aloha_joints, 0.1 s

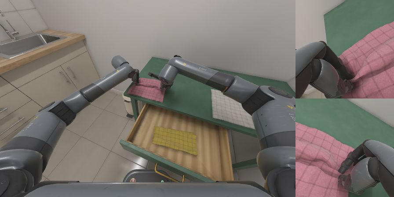R joints 65 51 -60 93 -133 81 -92, 618 -103 815, 3 15 -99, 86 -50 -5, 0, tips 17 40 121, 24 56 123, 6 45 63, -14 43 56. L joints 54 37 -48 84 50 -64 35, 700 80 816, -7 -12 -99, -96 29 3, 0, tips 16 -30 123, 23 -44 123, 6 -45 64, -14 -43 56. Torso joints 533. Base. Head 0 49. Camera 127 0 1285, 66 0 -75, 0 -100 0
[0.945, 0.644, -0.835, 1.462, 0.881, -1.110, 0.618, 0.00, 0.016, -0.030, 0.123, 0.023, -0.044, 0.123, 0.006, -0.045, 0.064, -0.014, -0.043, 0.056, 1.133, 0.887, -1.051, 1.627, -2.325, 1.411, -1.600, 0.00, 0.017, 0.040, 0.121, 0.024, 0.056, 0.123, 0.006, 0.045, 0.063, -0.014, 0.043, 0.056, 0.533, 0.000, 0.000, 0.000, -0.001, 0.851]

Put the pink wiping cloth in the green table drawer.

[0.949, 0.646, -0.832, 1.465, 0.883, -1.115, 0.618, 0.00, 0.019, -0.051, 0.116, 0.022, -0.029, 0.114, 0.006, -0.045, 0.064, -0.013, -0.042, 0.057, 1.137, 0.889, -1.049, 1.627, -2.318, 1.418, -1.604, 0.00, 0.019, 0.052, 0.117, 0.023, 0.042, 0.117, 0.006, 0.045, 0.063, -0.013, 0.043, 0.056, 0.532, 0.000, 0.000, -0.001, -0.002, 0.851]
